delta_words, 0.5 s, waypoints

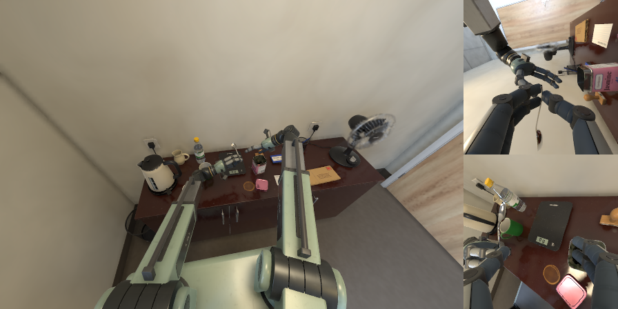R 131 650 641, -62 74 25, 74 45 49, 100, tips 0 -59 146, 12 58 147, -12 58 146. L 44 655 578, 92 -17 36, 9 97 23, 0, tips 0 9 144, 12 -5 146, -12 -5 146. Camera 870, 0 73 68, 100 0 0

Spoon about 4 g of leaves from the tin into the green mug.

R right 72 down 80 tipaway 29 cw 13 tipright 14 open 1t500500500i500500500m500500500 L right 0 tipaway 0t500477486i500518491m500520490
